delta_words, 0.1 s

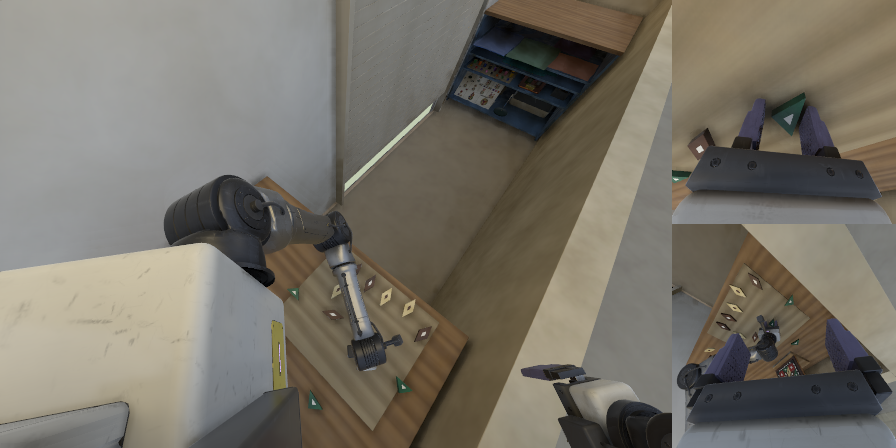R 328 423 -92, 0 100 0, 16 0 -99, 94. L 82 821 -19, 1 100 0, 7 0 -100, 44. Base. Camera 1668, 0 88 47, 100 0 0

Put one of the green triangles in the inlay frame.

L right 0 close 40 B500500500
